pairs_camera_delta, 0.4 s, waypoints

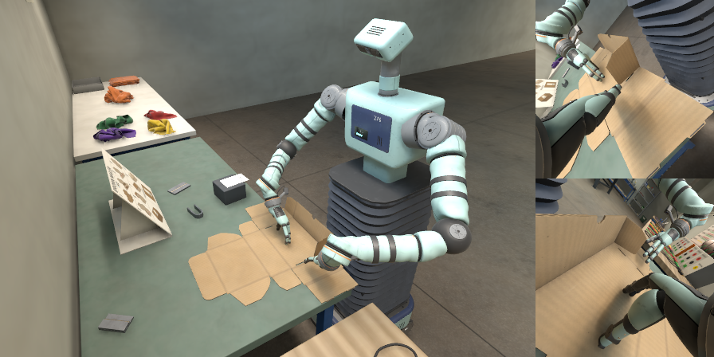R 58 214 1194, 4 87 49, 41 43 -80, 75, tips 13 -4 105, 17 82 107, 3 87 104. L 175 316 975, 10 92 38, 43 30 -85, 25, tips 47 -87 62, 23 -121 81, 3 -129 85. Base. Camera 1576, -4 -87 -50

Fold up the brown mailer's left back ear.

R: position x=+9 y=-8 z=+1 rotation rx=+0.9 ry=+3.6 rz=+1.7 grip=-6 thumb thumb_x=+0 thumb_y=+4 thumb_z=+1 index index_x=+0 index_y=+0 index_z=+0 middle middle_x=+1 middle_y=-2 middle_z=+1 | L: position x=-8 y=+17 z=-24 rotation rx=+5.2 ry=-6.5 rz=+0.8 grip=+1 index index_x=+0 index_y=-1 index_z=-1 middle middle_x=+0 middle_y=-1 middle_z=+0 | base forward=+0 left=+0 turn_left=+0.0
